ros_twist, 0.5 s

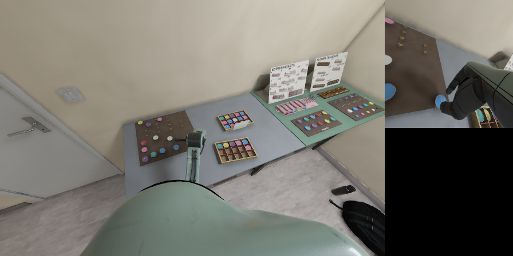R 512 -204 909, 1 -1 -100, 81 -58 2, 11, tips 20 35 149, 21 77 150, 7 52 89, -14 49 80. Base. Head -20 52. Camera 101 -26 1635, 58 -21 -79, -34 -94 0

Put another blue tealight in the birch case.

twist: {linear: {x: 0.000, y: 0.000, z: -0.040}, angular: {x: 0.00, y: 0.00, z: 0.02}}
gripper: {position: 0.011}
thumb: {thumb_x: 0.000, thumb_y: 0.000, thumb_z: 0.000}
index: {index_x: 0.000, index_y: 0.000, index_z: 0.000}
middle: {middle_x: 0.000, middle_y: 0.000, middle_z: 0.000}
ring: {ring_x: 0.000, ring_y: 0.000, ring_z: 0.000}
cmd_vel: {linear: {x: 0.000, y: 0.000}, angular: {z: 0.000}}
head: {pan: 0.00, tilt: 0.00}
